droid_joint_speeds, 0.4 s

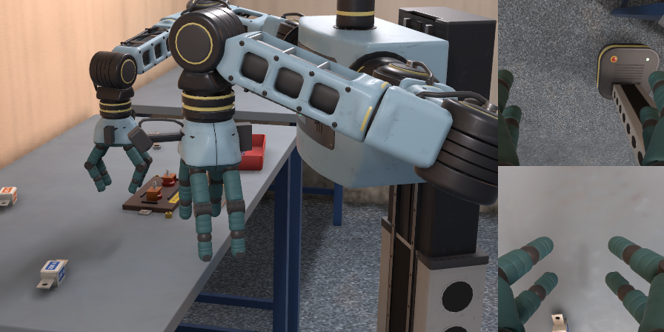R joints 107 69 -115 118 91 -79 -108, 414 -280 956, -1 0 -100, -91 41 1, 46, tips 19 -31 131, 19 31 131, -19 31 130, -19 -30 131. L joints 102 86 -80 121 -77 109 -53, 362 359 1106, 0 0 -100, 0 -100 0, 112, tips 19 66 131, 19 -66 131, -19 -66 131, -19 66 131. Torso joints 721. Base. Camera 538 1253 1466, -23 -93 -30, -97 24 0

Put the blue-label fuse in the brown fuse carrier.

[-0.23, -0.99, 0.21, -0.82, 0.19, 0.06, 0.11, 0.58, 0.000, 0.000, 0.000, 0.000, 0.000, 0.000, 0.000, 0.000, 0.000, 0.000, 0.000, 0.000, 0.00, 0.00, 0.00, 0.00, 0.00, 0.00, 0.00, 0.00, 0.000, 0.000, 0.000, 0.000, 0.000, 0.000, 0.000, 0.000, 0.000, 0.000, 0.000, 0.000, 0.000, 0.000, 0.000, 0.000]
